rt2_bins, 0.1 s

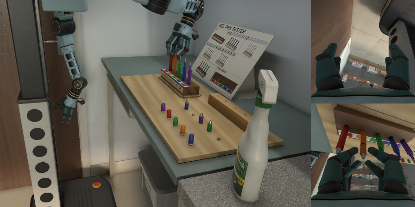R 479 -82 1061, -41 -11 -91, 26 -97 0, 21, tips 18 -18 131, 19 19 131, -19 13 131, -19 -13 130. L -20 284 642, -51 8 -86, 27 -93 -25, 112, tips 19 66 131, 19 -66 131, -19 -66 131, -19 66 131. Base. Camera 15 -1149 1323, 32 86 -40, 94 -32 5

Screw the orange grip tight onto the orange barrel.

0 129 127 128 128 128 170 207 128 128 128 128 128 128 128 128 128 128 128 128 128 128 128 128 128 128 0 128 128 128 128 128 128 128 128 128 128 128 128 128 128 128
